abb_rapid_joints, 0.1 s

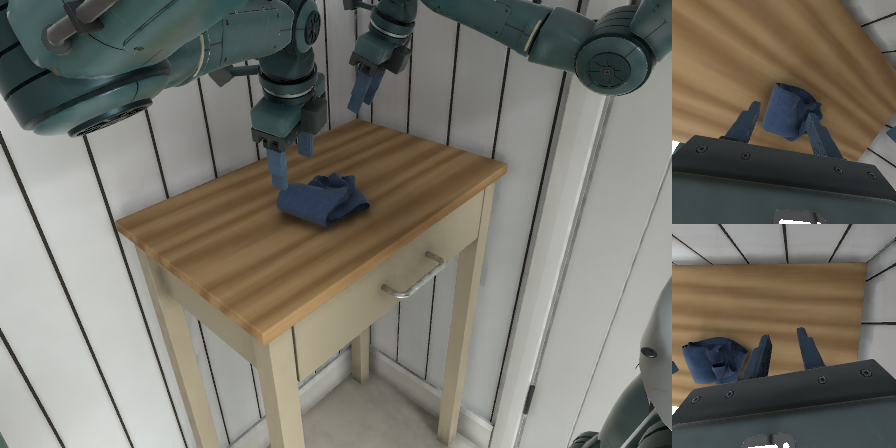R joints 35 12 -18 77 22 -85 -2, 600 -193 912, 36 11 -92, 30 -95 0, 36. L joints 63 19 -84 82 55 -69 88, 521 20 893, 26 -16 -95, 34 -91 24, 64. Torso joints 494. Base. Camera 8 390 1192, 64 -55 -54, -67 -74 -3
T_ROB_R: MoveAbsJ [35.2,11.7,-18.0,77.1,21.6,-85.5,-2.5], vmax, fine, tool0;
T_ROB_R: g_MoveTo 36.2;
T_ROB_L: MoveAbsJ [62.6,18.7,-83.8,81.9,54.9,-68.8,87.7], vmax, fine, tool0;
T_ROB_L: g_MoveTo 63.9;
Set_torso [494.1];
Set_base [0.0,0.0,0.0];

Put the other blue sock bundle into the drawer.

T_ROB_R: MoveAbsJ [33.2,11.1,-16.0,78.6,21.3,-84.8,1.5], vmax, fine, tool0;
T_ROB_L: MoveAbsJ [60.9,17.8,-84.2,79.0,54.6,-66.0,84.9], vmax, fine, tool0;
T_ROB_L: g_MoveTo 64.5;
Set_base [0.0,-0.2,0.0];
